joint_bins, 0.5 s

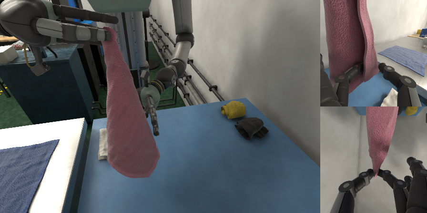R joints 61 53 -63 103 -29 27 -35, 584 -40 1301, 17 96 -20, -98 14 -17, 0, tips 0 -7 145, 23 78 145, 0 10 148, -23 78 145. L joints -9 13 -24 104 -19 -4 96, 527 -34 1050, 71 -69 -11, -70 -72 -4, 20, tips 0 20 145, 23 -103 129, 0 -18 146, -23 -102 129. Torso joints 936. Base. Camera 904 4 1378, -77 14 -62, 19 98 -2

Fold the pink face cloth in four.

128 128 128 128 128 128 128 0 128 128 128 128 128 128 128 128 128 128 128 128 128 127 127 123 128 131 126 40 128 128 128 128 128 128 128 128 128 128 128 128 128 128 128 128
